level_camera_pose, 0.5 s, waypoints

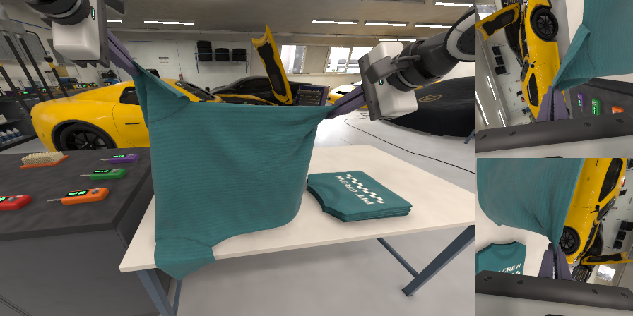R 255 100 440, -16 58 80, -12 -82 57, 4. L -259 -8 448, -9 47 88, 5 88 -46, 3. Base. Head 7 29. Camera 540, 0 48 88, 100 0 0
R564525360484558580488418557004 L435498362491547588505588454003 B500500500 E500500

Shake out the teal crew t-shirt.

R564532372484557580488418556001 L435505374491546588505589454000 E501500
